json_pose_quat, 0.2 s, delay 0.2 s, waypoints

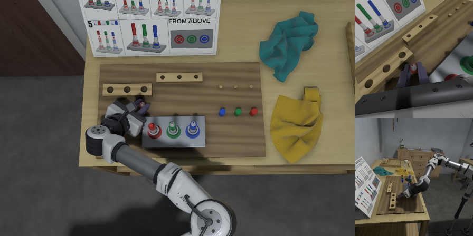R 842 -59 38, 60 -44 -67, -58 -81 1, 19. Base. Camera 573 -183 1001, 23 1 -97, -3 -100 -2
{"arm": {"position": [0.842, -0.059, 0.038], "rotation": [0.128, 0.871, -0.277, 0.386], "gripper": 0.019}, "base": [0.000, 0.000, 0.000]}

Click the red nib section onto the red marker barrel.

{"arm": {"position": [0.835, -0.062, 0.107], "rotation": [0.104, 0.886, -0.223, 0.393], "gripper": 0.000}}
